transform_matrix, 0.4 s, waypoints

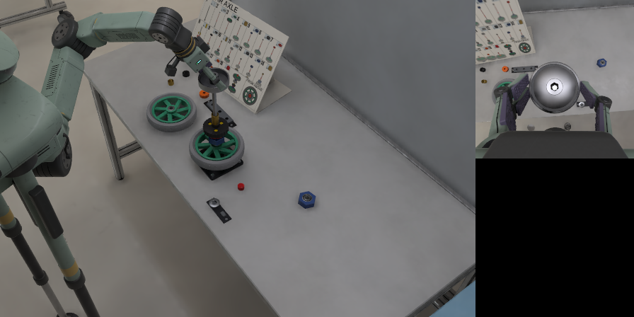R 685 -192 361, 46 -19 -86, -38 -92 0, 89. Base. Camera -209 -959 1334, 53 40 -75, 60 -80 0
matrix: 0.798 -0.384 0.465 0.685 -0.332 -0.923 -0.192 -0.192 0.503 -0.001 -0.864 0.361; gripper: 0.089
base: 0.000 0.000 0.000

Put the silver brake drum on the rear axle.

matrix: 0.798 -0.385 0.464 0.685 -0.334 -0.923 -0.192 -0.192 0.502 -0.001 -0.865 0.301; gripper: 0.079
